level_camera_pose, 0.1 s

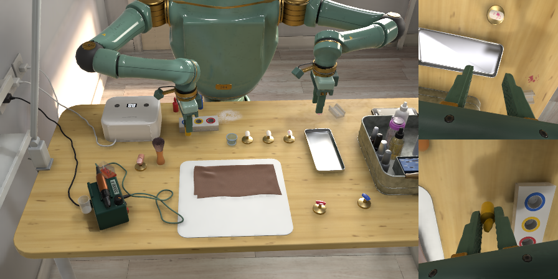R -87 939 1150, 0 100 0, -27 0 96, 18. L 324 859 1150, 0 100 1, -2 -1 100, 42. Base. Camera 1753, -1 66 76, 100 2 0
R478735537500600500473500596018 L581715538500600501498499600042 B500500500

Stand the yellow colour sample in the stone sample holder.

R481725542500600500473500596000
